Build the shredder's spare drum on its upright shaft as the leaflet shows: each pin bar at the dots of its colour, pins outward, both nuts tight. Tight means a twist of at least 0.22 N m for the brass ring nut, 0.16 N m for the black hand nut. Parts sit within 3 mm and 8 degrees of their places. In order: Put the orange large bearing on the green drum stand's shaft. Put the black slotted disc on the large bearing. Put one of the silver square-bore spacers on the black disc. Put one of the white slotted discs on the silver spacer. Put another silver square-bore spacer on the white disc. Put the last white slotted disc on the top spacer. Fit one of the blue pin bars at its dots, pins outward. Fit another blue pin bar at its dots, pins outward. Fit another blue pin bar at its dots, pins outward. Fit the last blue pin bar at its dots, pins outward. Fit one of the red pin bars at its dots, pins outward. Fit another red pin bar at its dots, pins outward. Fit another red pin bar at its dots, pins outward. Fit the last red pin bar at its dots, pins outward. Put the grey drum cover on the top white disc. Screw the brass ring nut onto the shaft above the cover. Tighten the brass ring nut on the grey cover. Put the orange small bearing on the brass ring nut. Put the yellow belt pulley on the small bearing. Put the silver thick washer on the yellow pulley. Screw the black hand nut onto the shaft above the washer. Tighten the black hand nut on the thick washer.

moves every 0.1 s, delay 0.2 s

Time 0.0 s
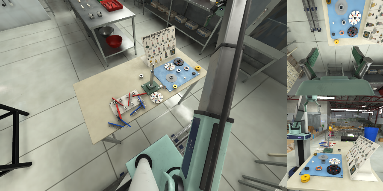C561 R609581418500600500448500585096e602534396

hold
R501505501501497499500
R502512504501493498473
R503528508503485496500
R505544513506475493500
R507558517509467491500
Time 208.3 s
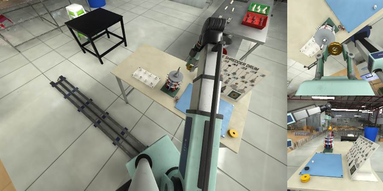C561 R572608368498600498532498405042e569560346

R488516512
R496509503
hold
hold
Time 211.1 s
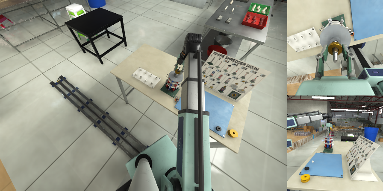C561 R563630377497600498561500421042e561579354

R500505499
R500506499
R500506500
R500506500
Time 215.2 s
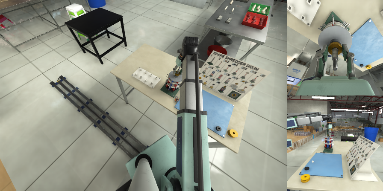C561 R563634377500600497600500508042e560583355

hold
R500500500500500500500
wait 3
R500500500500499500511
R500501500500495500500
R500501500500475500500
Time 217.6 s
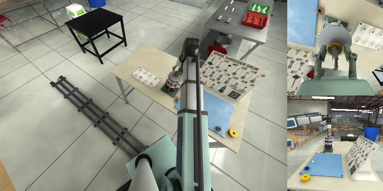C561 R563635377498600501402498520053e561583352

R500500500500429500500
R500500500500429500500
R500500500500429500500
R500500500500428500500
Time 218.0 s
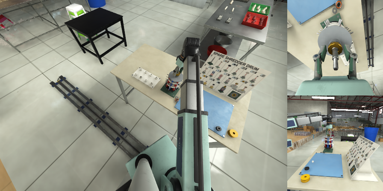C561 R563635377498600500420498440053e561583353

R500500500500428500500
R500500500500429500500
R500500500501433500460
R500500500501453500460
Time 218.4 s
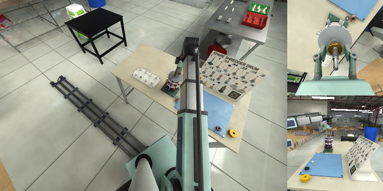C561 R563635377499600498493498400053e561583354

R500500500500475500460
R500500500500492500460
R500500500500502500500
R500500500500524500500
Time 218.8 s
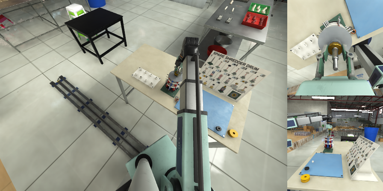C561 R563635377500600498544498410039e560583354

R500500500500547500500
R500500500500563500500
R500500500500569500500
R500500500500571500500
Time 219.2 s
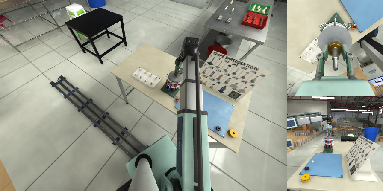C561 R563635377499600498512498401039e560583354

R500500500500571500500
R500500500500571500500
R500500501500571500500
R500500501500571500500
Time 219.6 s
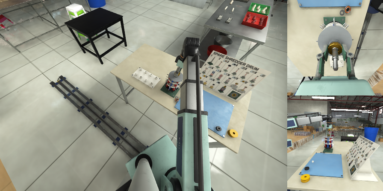C561 R563635377498600500434498425039e561583353

R500500501500571500500
R500500501500572500500
R500500501500572500500
R500500501500572500500
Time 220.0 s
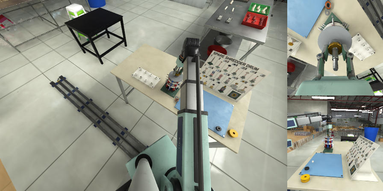C561 R563635377498600501400498500039e561583353

R500500501500571500500
R500500501500571500500
R500500501500571500500
R500500501500571500500
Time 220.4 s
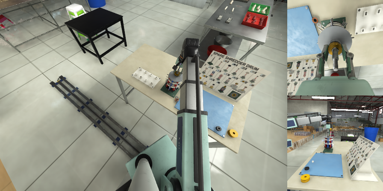C561 R563635377500600502434498575039e560584352

R500500501500571500500
R501500501500572500500
R501500501500572500500
R501500501500572500500
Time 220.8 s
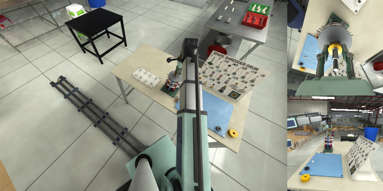C561 R563635377501600501513498599039e559584352

R501500501500571500500
R500500501500571500500
R500500500500567500500
R501500500500548500500
